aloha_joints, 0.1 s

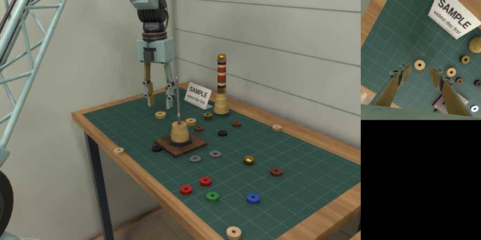R joints 53 43 88 -1 50 10, 546 -684 870, -2 1 -100, -88 -47 2, 70. Torso joints 8. Camera -501 -74 1343, 75 -50 -42, -57 -82 -4
[0.920, 0.749, 1.531, -0.016, 0.877, 0.172, 0.40, 0.008]

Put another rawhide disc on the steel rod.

[0.919, 0.757, 1.544, -0.004, 0.840, 0.165, 0.40, 0.008]
